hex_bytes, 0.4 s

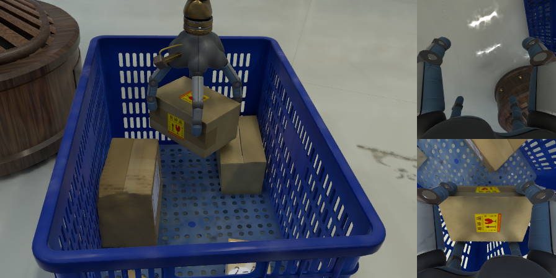R -5 513 821, 0 100 0, -7 0 100, 172, tips 0 -96 180, 95 -1 180, -1 96 180, -95 0 181. L -76 321 1244, 0 100 0, 44 0 -90, 195, tips 0 110 179, 110 0 179, 0 -110 179, -110 0 179. Camera 734, 3 60 80, 100 -5 0

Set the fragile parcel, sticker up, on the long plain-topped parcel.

5EF8018018017F2B8E32680080080080681280181480A802800800800800800800800800800000800800800800800800800800800800800800
